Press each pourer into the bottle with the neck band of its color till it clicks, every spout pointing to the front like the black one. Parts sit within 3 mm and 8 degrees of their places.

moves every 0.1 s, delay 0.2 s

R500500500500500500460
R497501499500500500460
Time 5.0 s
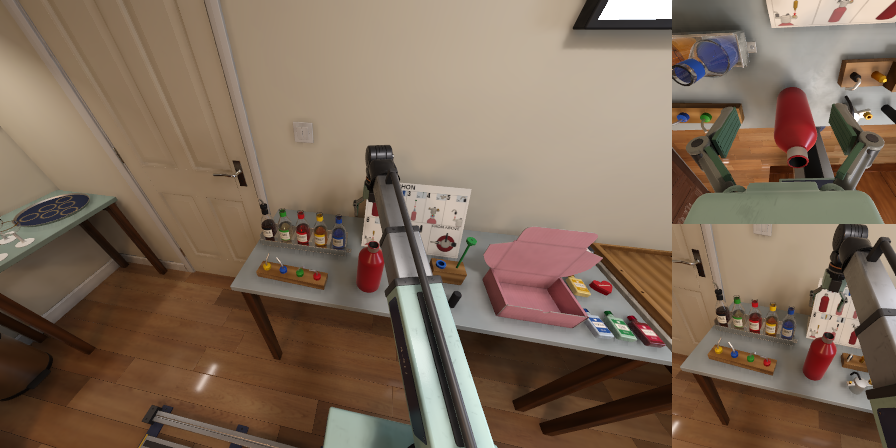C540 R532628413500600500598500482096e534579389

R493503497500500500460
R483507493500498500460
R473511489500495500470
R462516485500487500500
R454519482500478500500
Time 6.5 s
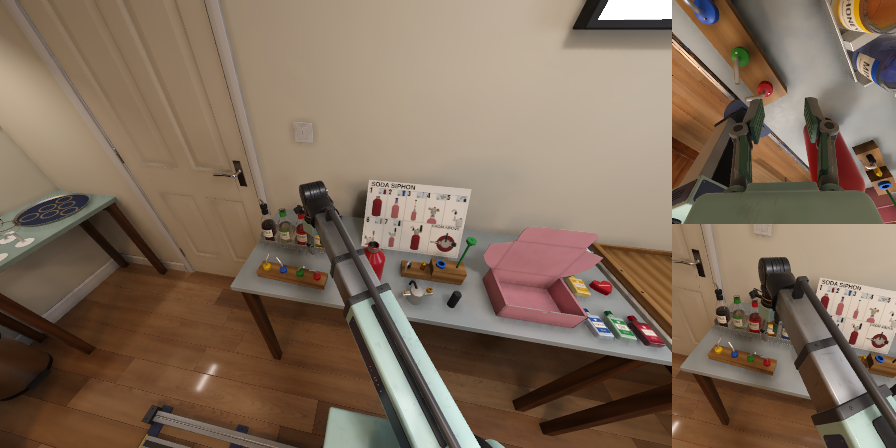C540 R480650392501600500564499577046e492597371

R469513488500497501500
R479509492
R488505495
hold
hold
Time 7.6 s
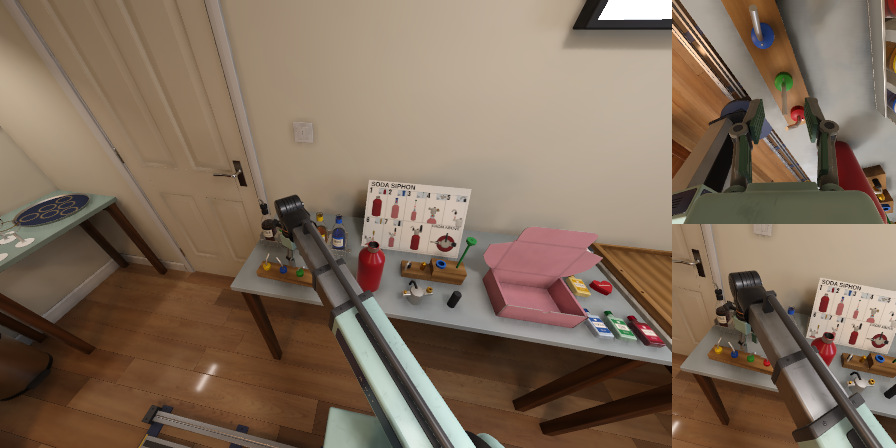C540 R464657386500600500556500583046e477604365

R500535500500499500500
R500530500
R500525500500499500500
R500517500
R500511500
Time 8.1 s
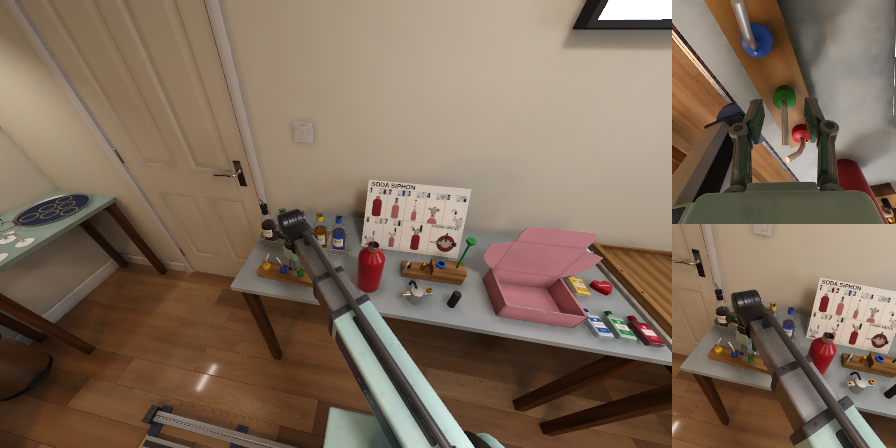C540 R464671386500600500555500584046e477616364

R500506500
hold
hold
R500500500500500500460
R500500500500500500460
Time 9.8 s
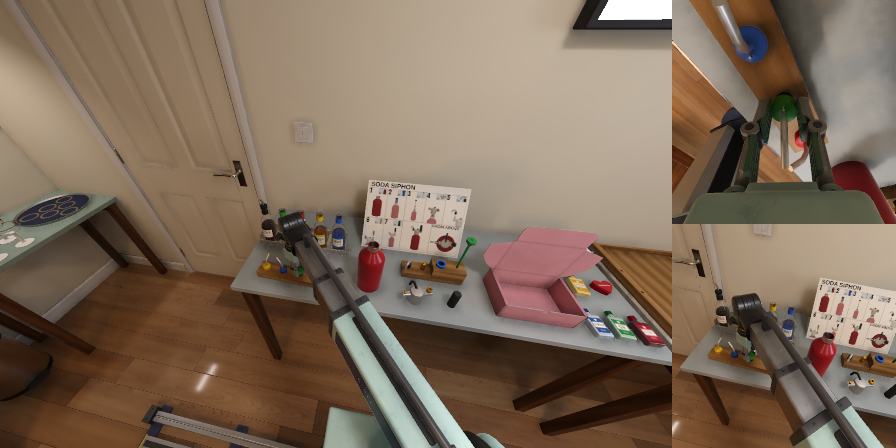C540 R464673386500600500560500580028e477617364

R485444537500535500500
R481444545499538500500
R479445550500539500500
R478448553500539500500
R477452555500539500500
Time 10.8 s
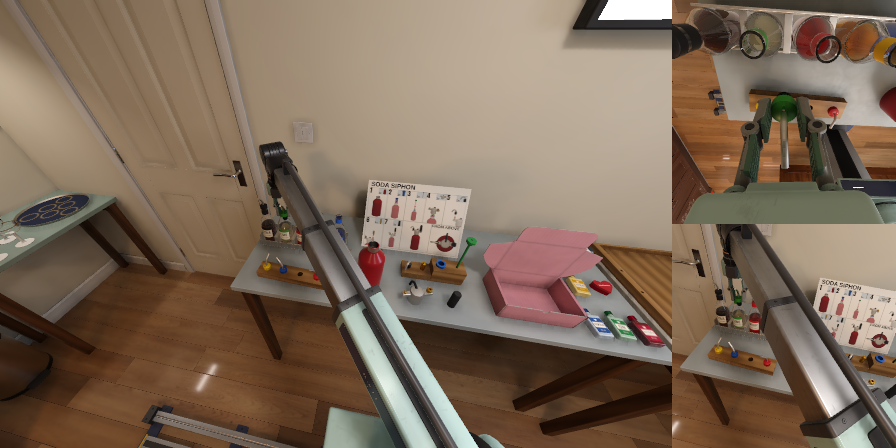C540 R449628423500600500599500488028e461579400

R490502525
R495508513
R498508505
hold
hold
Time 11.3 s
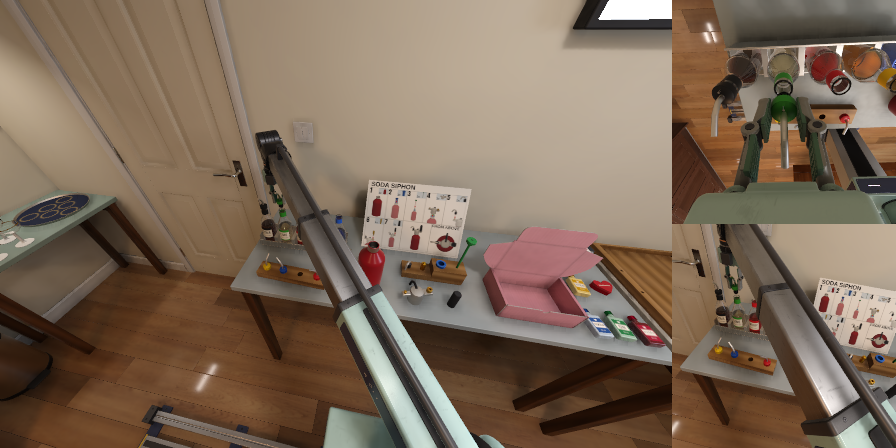C540 R444626436500600499598500482028e455575415

hold
hold
R500504500
R501507501
R501511501
R501512501
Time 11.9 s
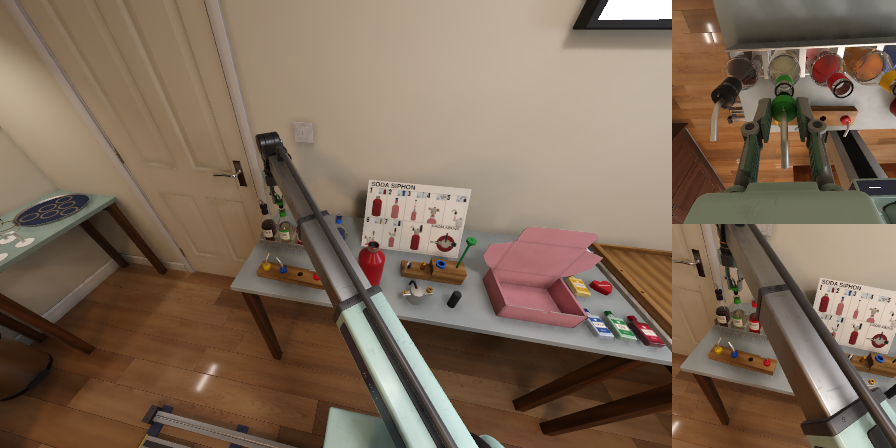C540 R443628437500600500598500482028e455577415

R500513500
R500513500
R500513500
R500512500
R500512500
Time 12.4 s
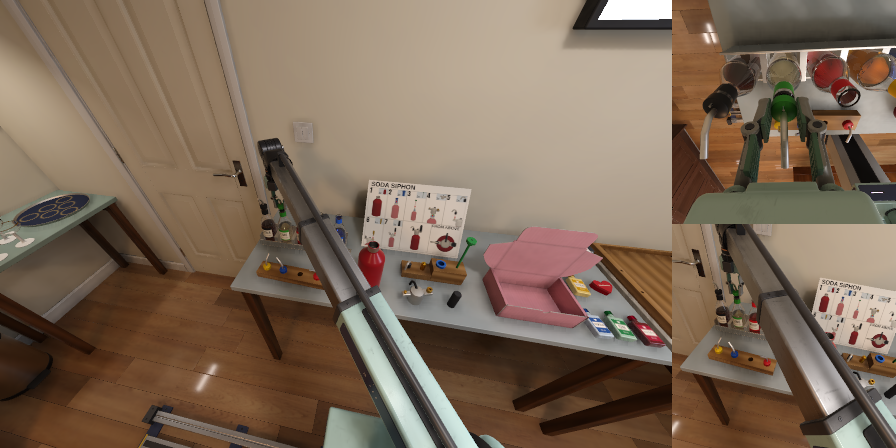C540 R444632437500600500598500482028e455581416

R500512500
R500514500
R500517500500500500500
hold
R500517500
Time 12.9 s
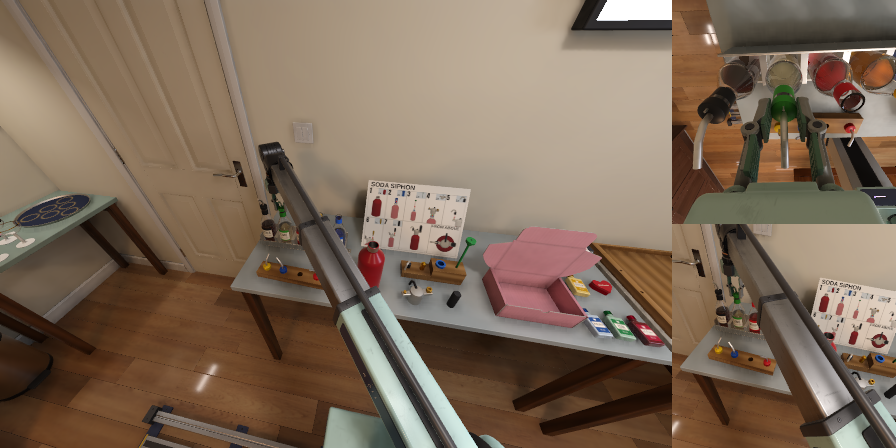C540 R443635437500600500598500482028e455584416

hold
hold
R500511500
R500505500
R500501500
R500499500
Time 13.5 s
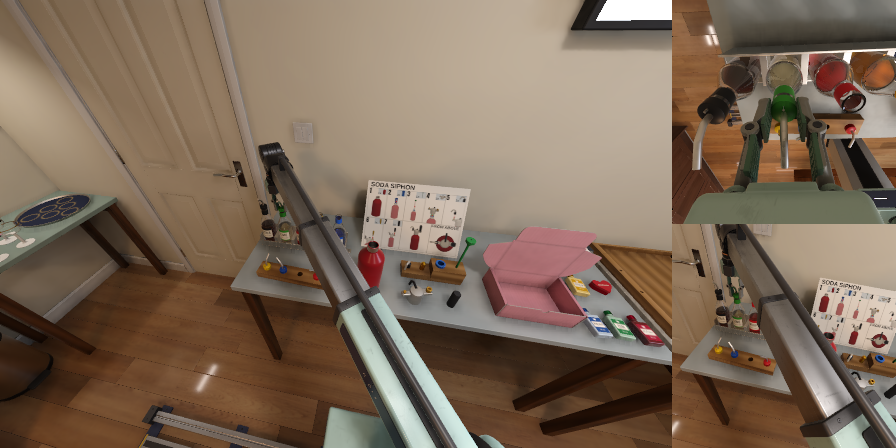C540 R443636437500600501598501482028e455584416

R500498500
hold
hold
R500499500500500500518
R500500500
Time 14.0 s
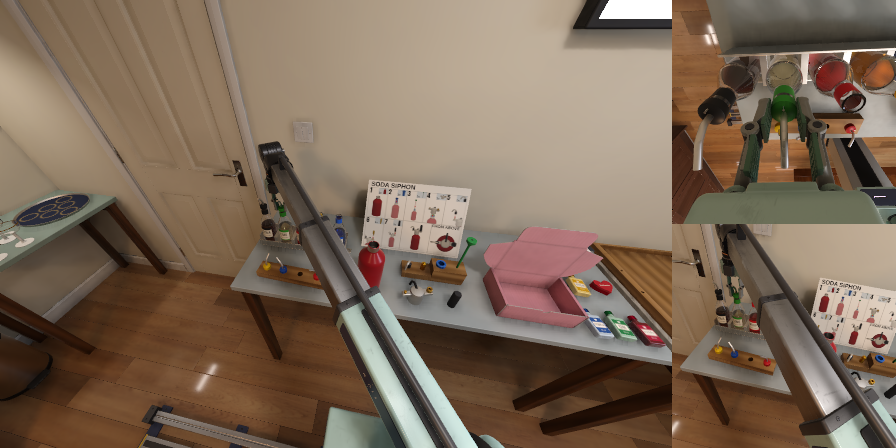C540 R444635437500600500598500482028e455584415

R500501500
R500501500
hold
hold
hold
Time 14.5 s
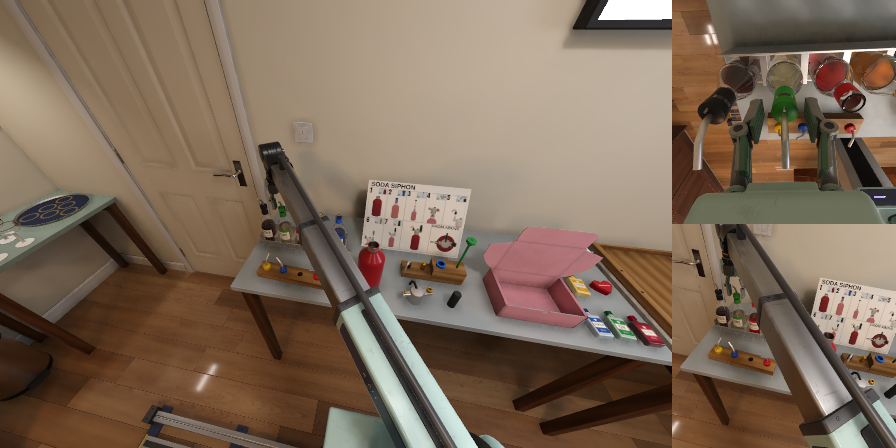C540 R444635437500600500598500482046e455584415

hold
R500495500
R500488500
R500475500500498500500
R500465498500496500500
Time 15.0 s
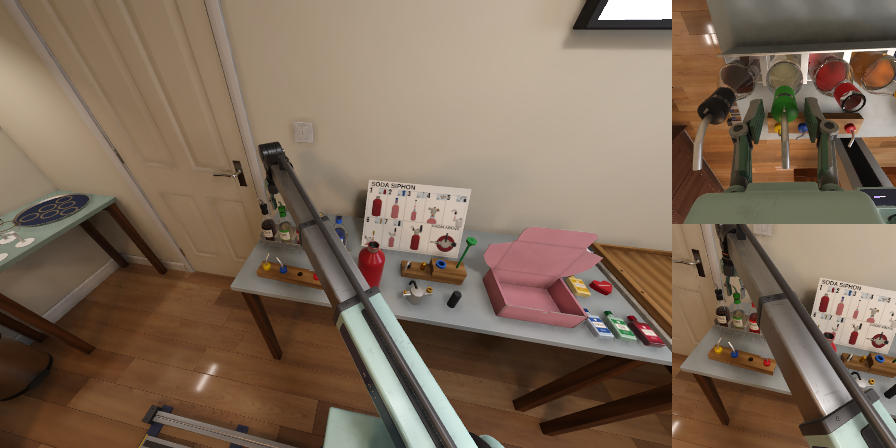C540 R444635437500600500598500482046e455584415

R501459491500491500500
R501460482499487500500
R502471470500482500500
R503485458500479500500
R504505447500475500500
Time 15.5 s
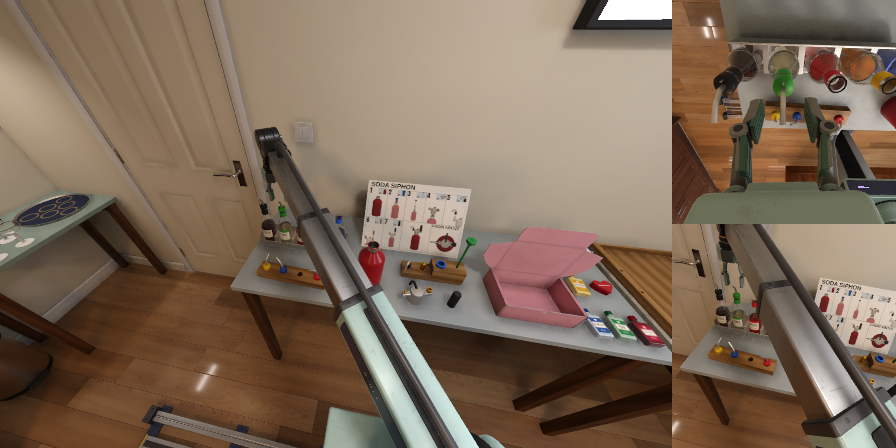C540 R444621434500600500600500491046e455571413

R505520441500473500500
R505534440500471499500
R505543443500470499500
R504549448500469500500
R504553454499470500500
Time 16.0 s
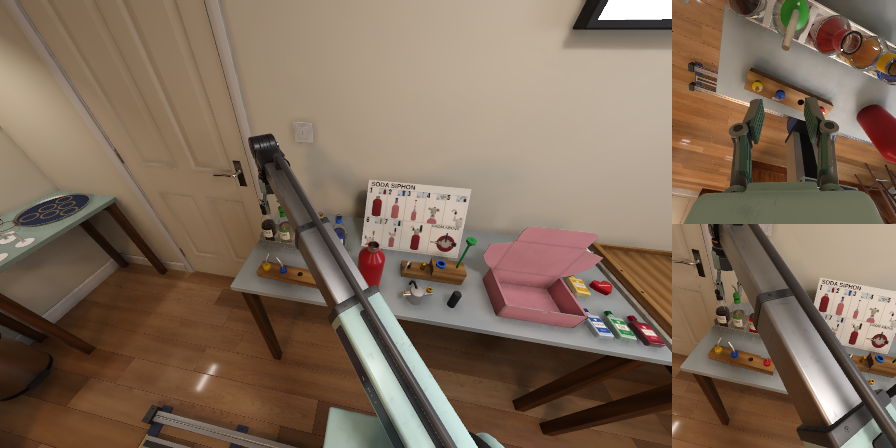C540 R446623412500600500596500528046e458574392

R503553462499472500500
R502550471500475500500
R501544481500479500500
R501537488500484500500
R500526494500488500500
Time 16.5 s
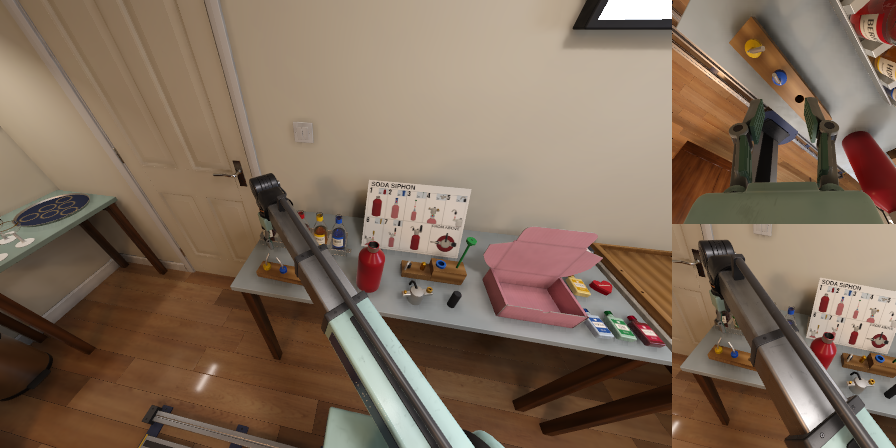C540 R447643394500600500577500563046e461594373

R500517497500492500500
hold
R500504500
hold
hold
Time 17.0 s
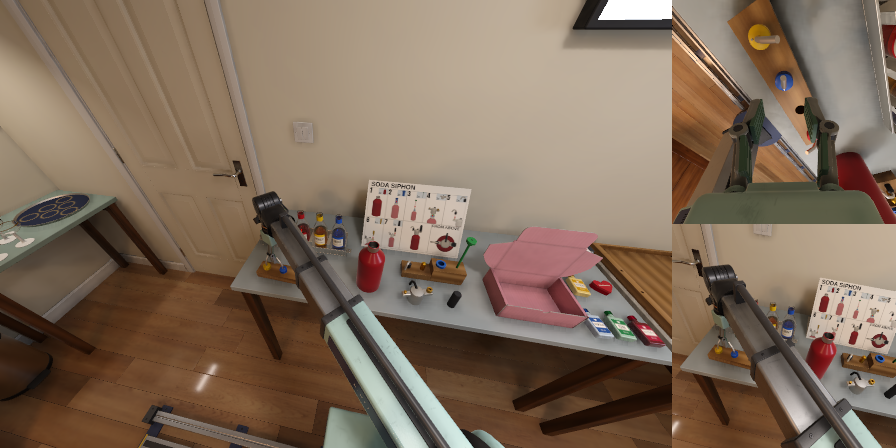C540 R447656390500600500562500578046e461603369

hold
R500504500
R500510500
R500521500
R500529500
R500534499
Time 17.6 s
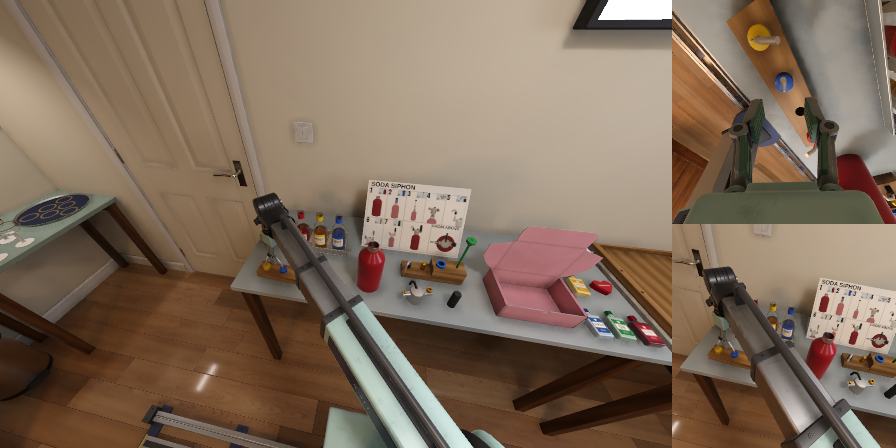C540 R447658390500600500562500578046e461605369

R500534499
R500529500
R500524500
R500516500
R500511500
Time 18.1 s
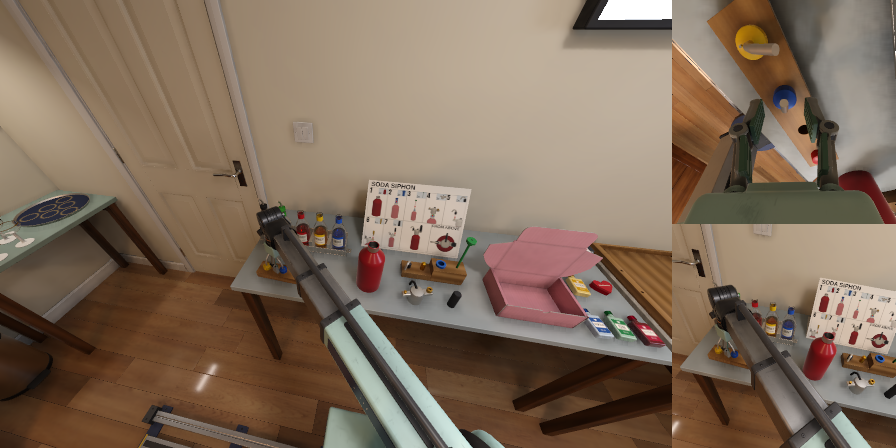C540 R447672390500600500562500578046e461616369

R500505500
hold
hold
R500500500500500500460
R500500500500500500460
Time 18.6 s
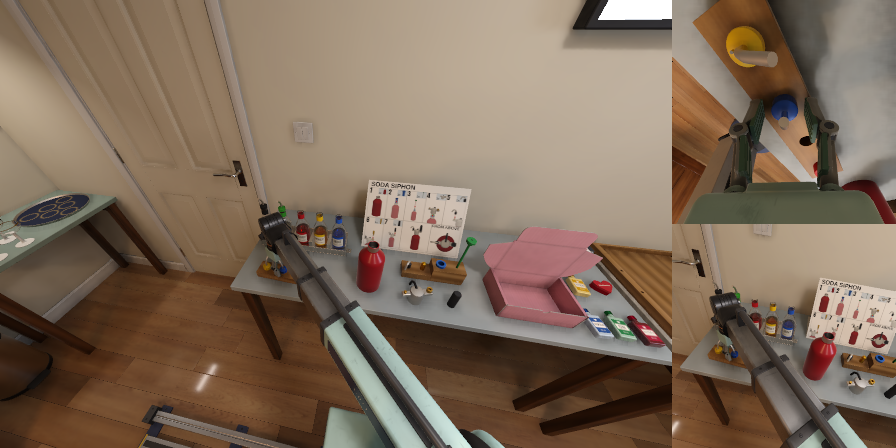C540 R447676390500600500562500578046e461620369

R500500500500500500460
R500500500500500500460
R500500500500500500472
hold
hold
hold
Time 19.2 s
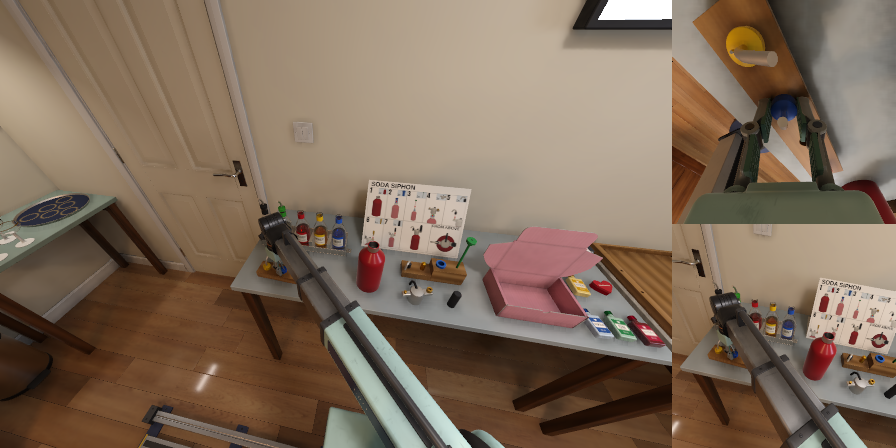C540 R447676390500600500562500578028e461620369

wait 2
R500496500500497500500
R500490500500493500500
R500478500500486500500
R503468502500479500500
R511458507500471500500
R522451514500464500500
R534448522499458500500
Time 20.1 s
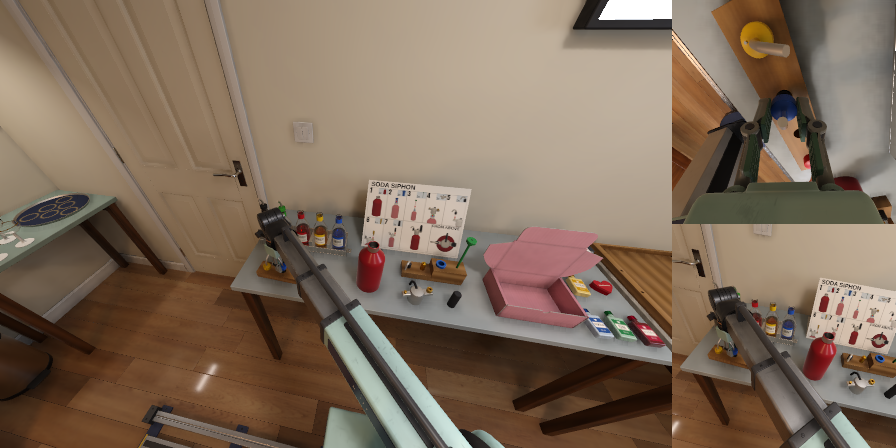C540 R447671390500600500553500585028e461615369

R543447528499453500500
R548449532500450500500
R551452533500449500500
R553455534501449499500
R555458535501449499500
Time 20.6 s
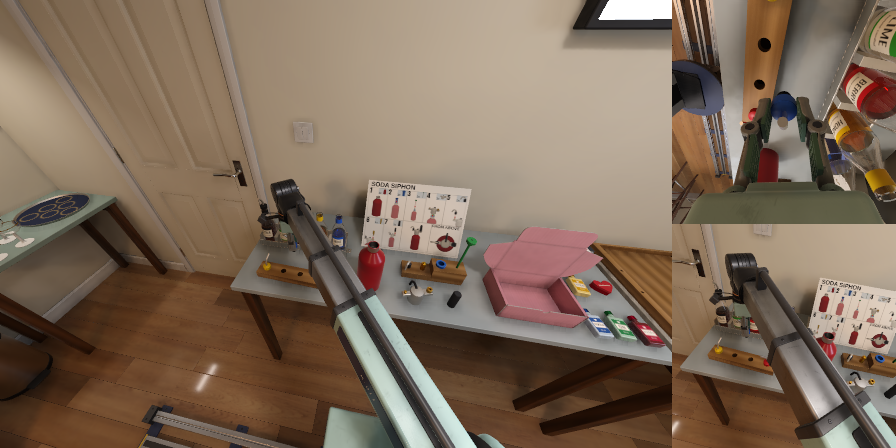C540 R462648399499600500489500599028e474596378

R556461536500450499500
R555465536500452500500
R552471534500456500500
R547479530500461500500
R539490525500468499500
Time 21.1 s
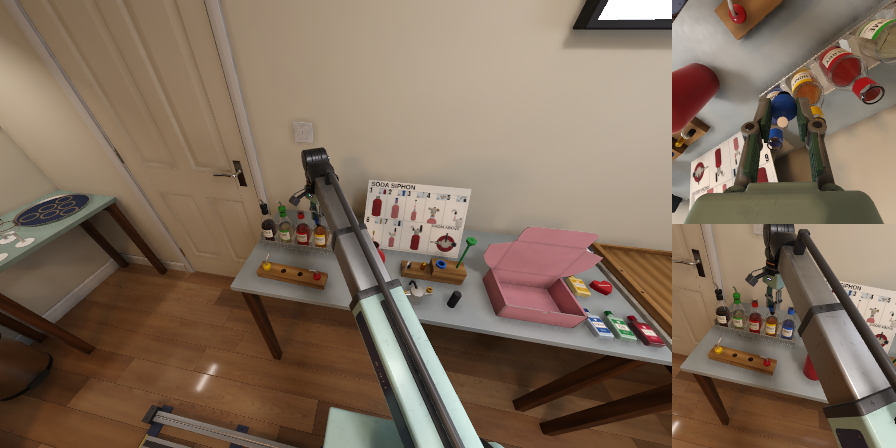C540 R486629415500600500424500565028e494580392

R530500520500474499500
R519506513501482500500
R509508506501488500500
R504506502500493500500
hold
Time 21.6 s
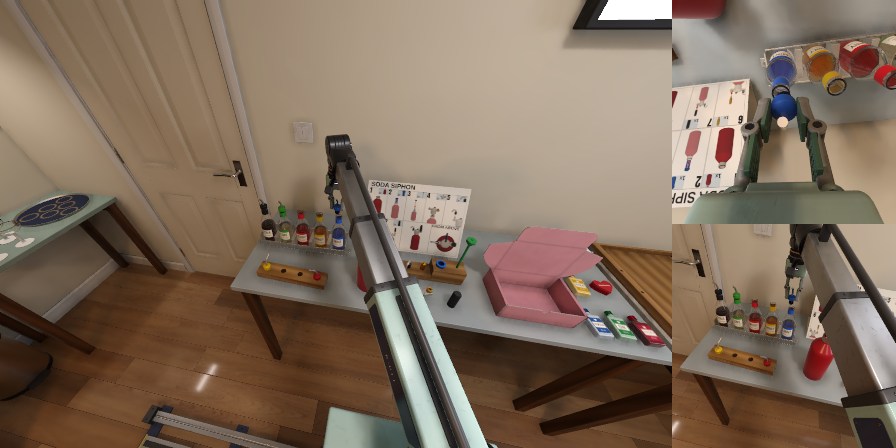C540 R502625425500600500403500524028e507576402

R500501500500499500500
hold
hold
hold
R500503500
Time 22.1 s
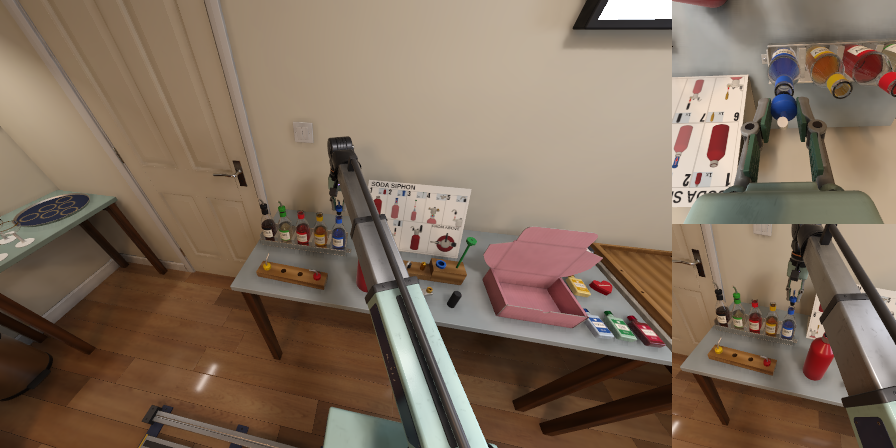C540 R503627426500600500402500518028e508577402

R500507500
R500511499
R500512500
R500513500
R500513500
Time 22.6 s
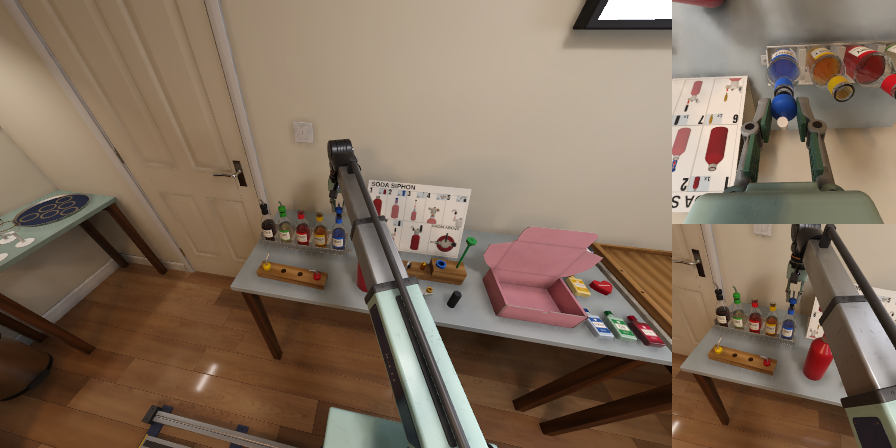C540 R503629426500600500402500518028e508579402

R500513500
R500512499
R500512500
R500512500
R500512500
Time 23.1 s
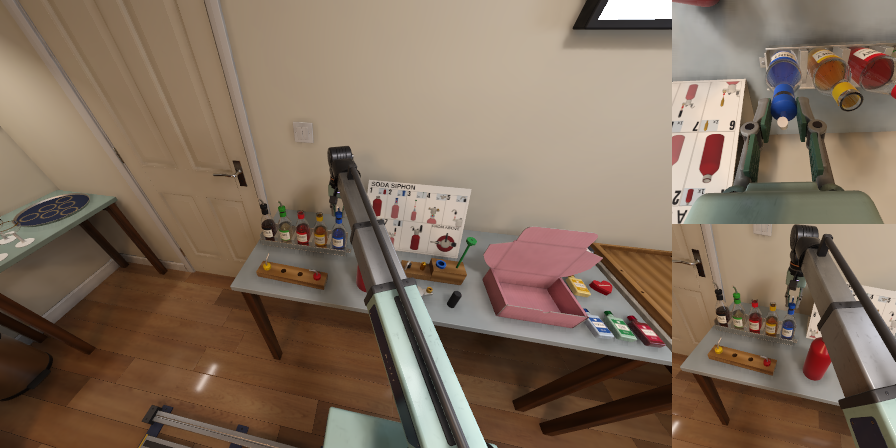C540 R503634426500600500402500518028e508584402

R500515500
hold
R500515500
hold
hold
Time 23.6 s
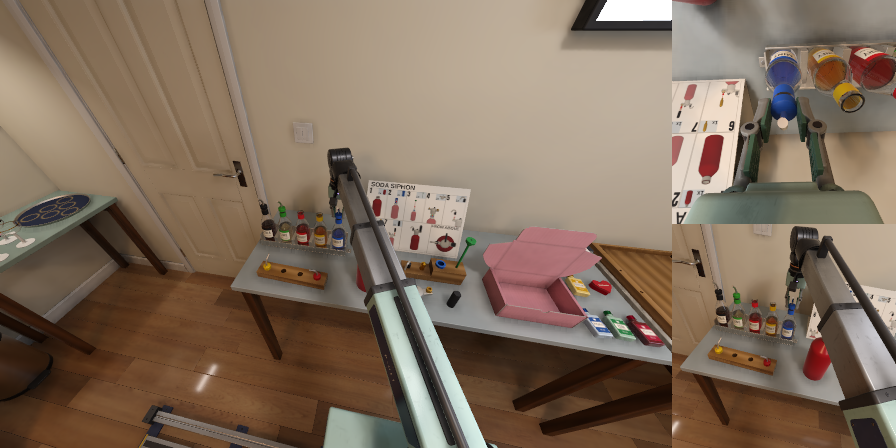C540 R502635426500600501402500518028e508585403

R500509500
R500504500
R500501500
R500499500
R500498500
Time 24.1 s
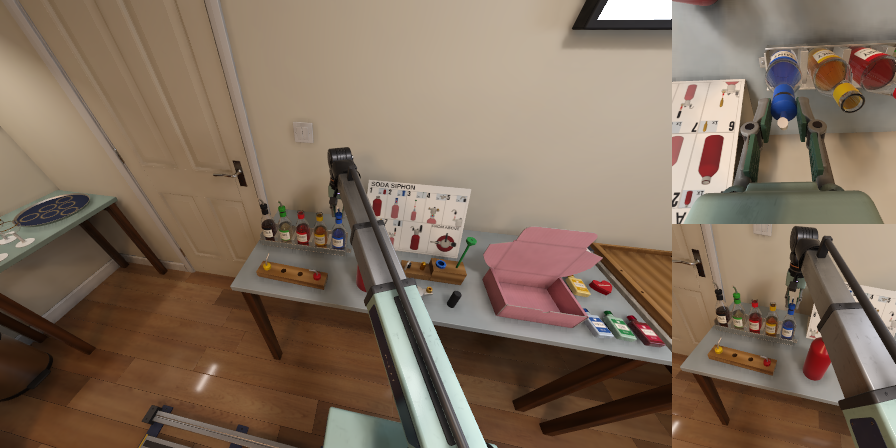C540 R503635426500600500402500518028e508585402

hold
hold
R500499499500500500518
R500500500
hold
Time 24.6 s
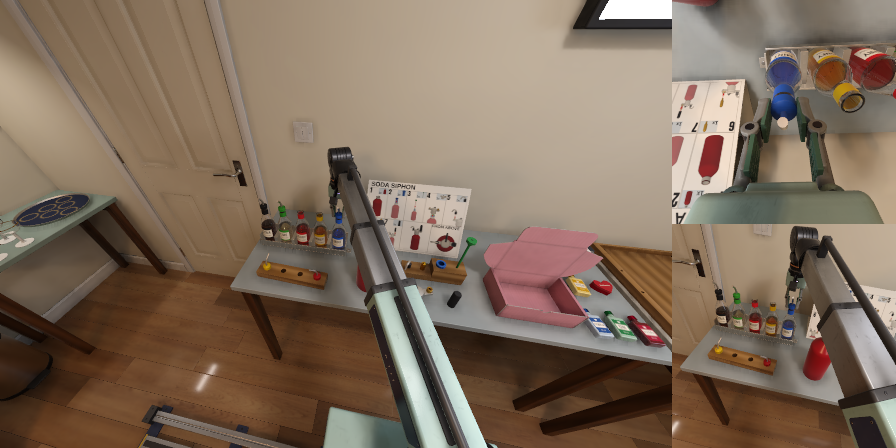C540 R503635425500600500402500518028e508584402

R500501500
hold
hold
hold
hold
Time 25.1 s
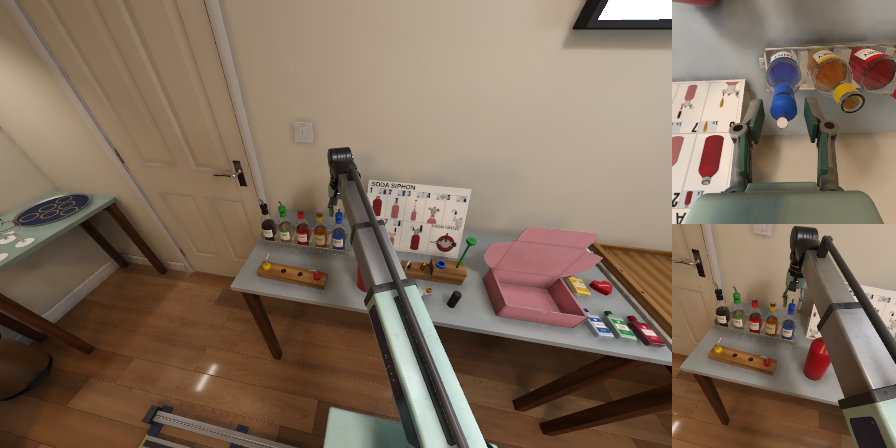C540 R503635425500600500402500518046e508585402

hold
R500496500500502500500
R500489500500504500500
R500478500500508500500
R499468499500512500500
R497460494500516500500
R493459486500519500500
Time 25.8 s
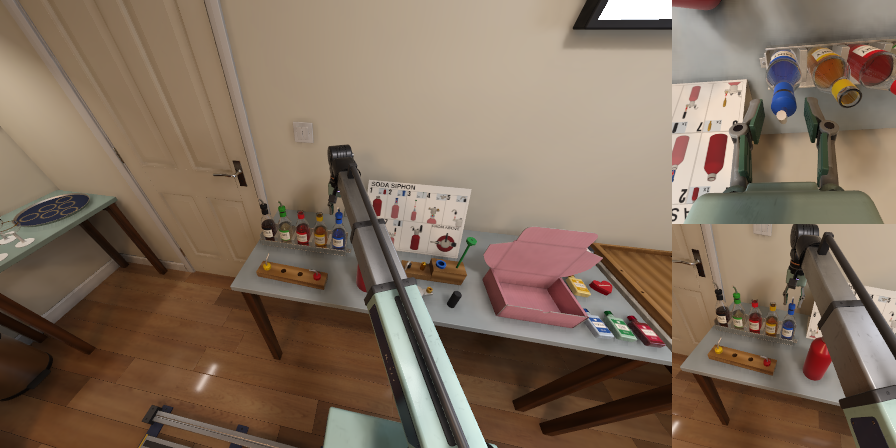C540 R503633425500600500402500521046e508582402

R488468474500520500500
R483482464500520500500
R477501453499522500500
R474516447499525500500
R473530445500528500500
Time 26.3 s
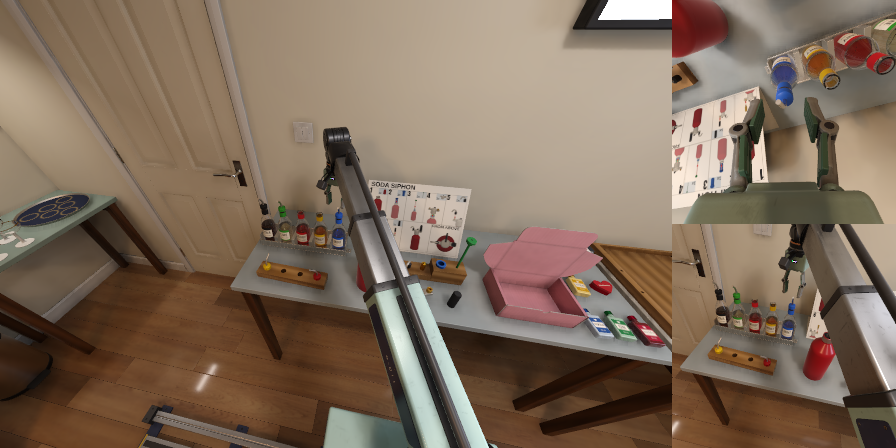C540 R500618420500600500411500545046e505569395

R474539446500528500500
R476547451500528500500
R479552455500526500500
R482554463500520500500
R486553469500514501500
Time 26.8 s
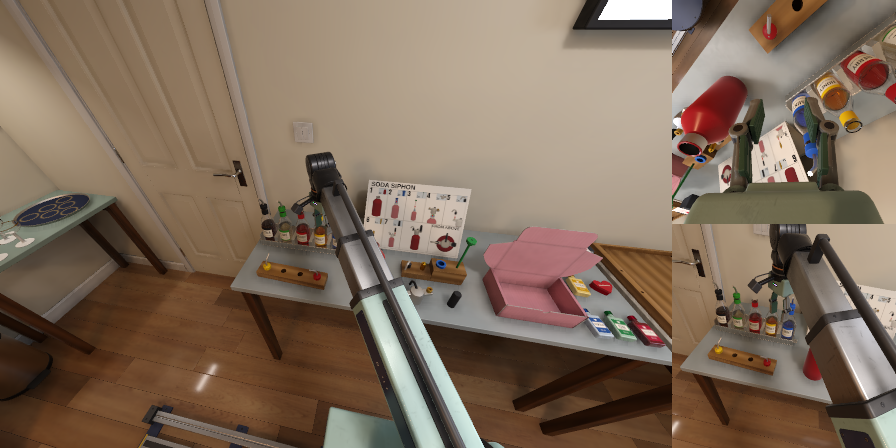C540 R488630395500600500438500578046e496581373

R490547479
R494540486
R496529493
R498520497499500500500
R499510499
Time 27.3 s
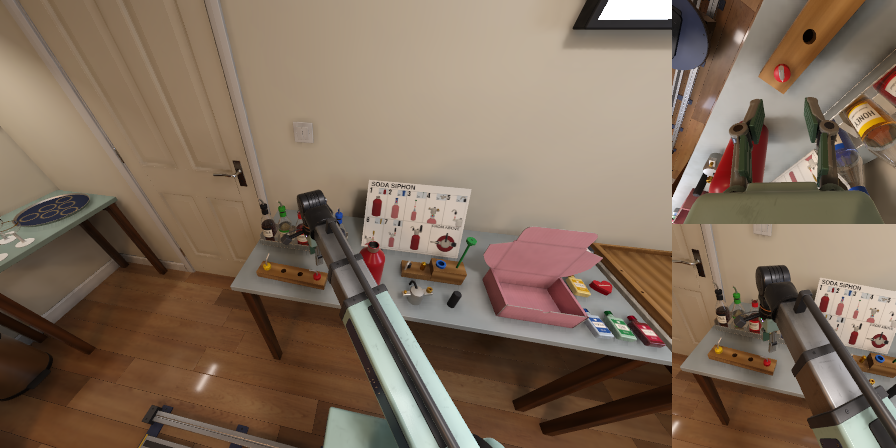C540 R482652383500600501455500589046e492600360

hold
hold
hold
R500505500
R500510500
R500521500
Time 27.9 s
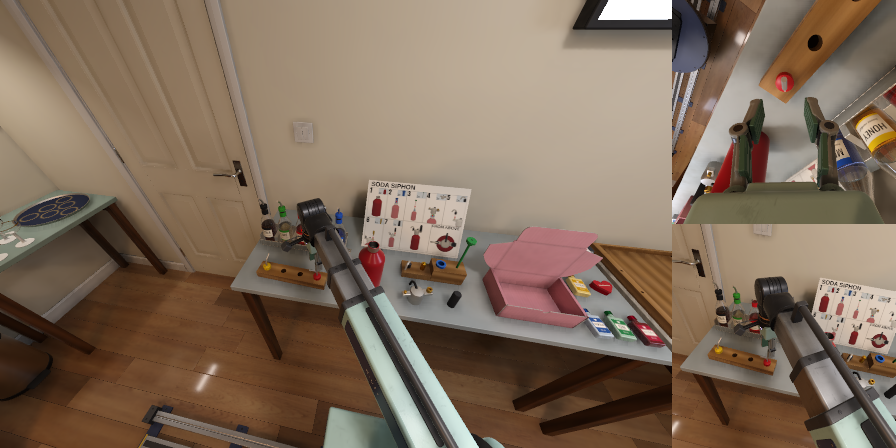C540 R481657382500600500455500589046e492604360

R500529500
R500534500
R500533500
R500529500
R500524500
